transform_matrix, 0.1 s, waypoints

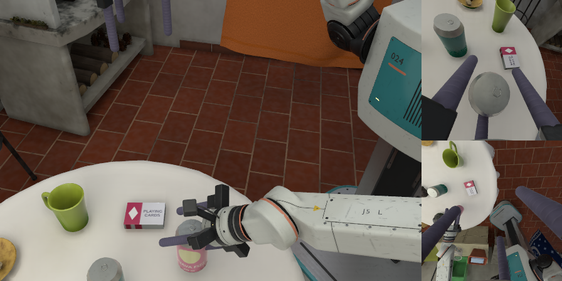R 657 -328 1188, 0 0 -100, 0 -100 0, 116. L 730 -45 888, 44 -63 -64, -52 -76 39, 75. Camera 927 354 1577, -40 -60 -69, -84 55 1
right matrix: 1.000 0.000 -0.002 0.657 0.000 -1.000 0.000 -0.328 -0.002 0.000 -1.000 1.188; gripper: 0.116
left matrix: 0.730 -0.520 0.443 0.730 -0.162 -0.762 -0.627 -0.045 0.664 0.386 -0.640 0.888; gripper: 0.075

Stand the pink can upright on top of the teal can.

right matrix: 1.000 0.000 0.000 0.657 0.000 -1.000 0.000 -0.329 0.000 0.000 -1.000 1.188
left matrix: 0.729 -0.533 0.431 0.732 -0.181 -0.756 -0.628 -0.045 0.661 0.380 -0.648 0.938; gripper: 0.073
